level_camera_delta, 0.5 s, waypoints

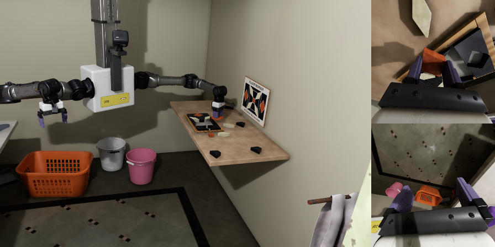R -601 590 1334, 0 100 0, -75 0 -66, 94. L 266 740 1943, 1 100 0, -59 0 -80, 46. Base. Camera 1636, 2 39 92, 100 -6 0

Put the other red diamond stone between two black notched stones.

R500500500 L439508408500474500491 B500500500
